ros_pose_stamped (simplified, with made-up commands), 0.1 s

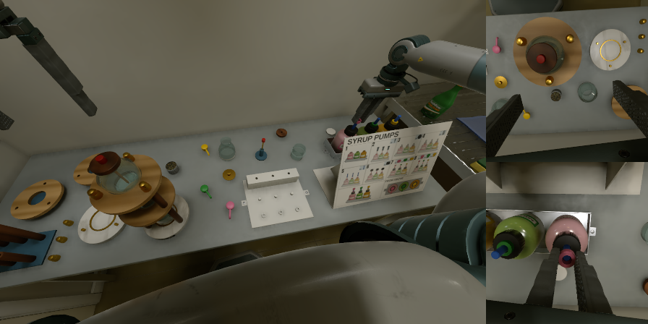R 532 -630 999, 0 0 -100, 20 98 0, 22. L 455 257 1281, 0 0 -100, 0 100 0, 128. Base. Head -15 55. Camera 124 -20 1484, 55 -15 -82, -26 -97 0
right_pose: {position: {x: 0.5324, y: -0.6299, z: 0.9994}, orientation: {x: 0.101, y: 0.995, z: 0.000, w: 0.002}}
right_gripper: {position: 0.0221}
left_pose: {position: {x: 0.4546, y: 0.2573, z: 1.2806}, orientation: {x: 0.001, y: -1.000, z: 0.000, w: 0.001}}
left_gripper: {position: 0.1280}
base: {forward: 0.0000, left: 0.0000, turn_left: 0.000}
head: {pan: -0.263, tilt: 0.961}

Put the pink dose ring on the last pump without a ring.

right_pose: {position: {x: 0.5317, y: -0.6294, z: 0.9885}, orientation: {x: 0.101, y: 0.995, z: 0.000, w: 0.001}}
right_gripper: {position: 0.0180}
left_pose: {position: {x: 0.4545, y: 0.2575, z: 1.2807}, orientation: {x: 0.001, y: -1.000, z: 0.000, w: 0.001}}
head: {pan: -0.264, tilt: 0.961}
